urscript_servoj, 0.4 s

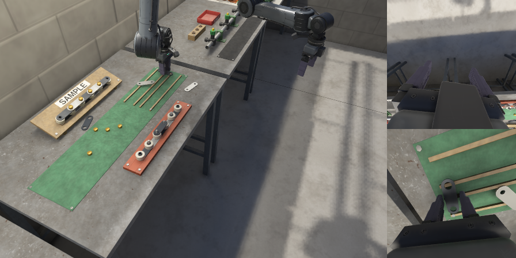R joints 11 21 -133 99 22 -75 -82, -118 -79 875, 0 -1 -100, 17 -98 1, 39. L joints 17 -2 -7 84 0 -101 7, 526 185 1041, 0 0 -100, 0 -100 0, 94. Torso joints 685. Base. Camera 831 -975 1726, -45 54 -71, 76 65 2
servoj([0.1900, 0.3729, -2.3133, 1.7198, 0.3904, -1.3043, -1.4366]) # right
rq_move(148) # right
servoj([0.2942, -0.0363, -0.1195, 1.4621, 0.0006, -1.7584, 0.1243]) # left
rq_move(0) # left
set_torso([0.685])
set_base([0.000, 0.000, 0.0000])

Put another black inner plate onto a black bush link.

rq_move(254) # right
set_base([0.000, 0.000, 0.0002])
